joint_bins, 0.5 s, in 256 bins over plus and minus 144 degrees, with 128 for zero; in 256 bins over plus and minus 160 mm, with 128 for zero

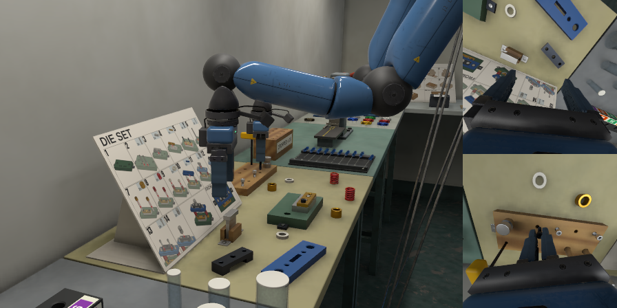R joints 8 14 78 0 -91 -10, 519 -277 76, 0 0 -100, -3 100 0, 12. L joints 7 22 81 0 -103 -7, 565 271 162, 0 0 -100, 0 100 0, 94. Torso joints 807. Base. Camera 440 1158 450, 12 -96 -25, -99 -12 0

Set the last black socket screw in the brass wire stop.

119 121 141 128 121 85 0 128 128 128 128 128 128 255 128 128 128 128
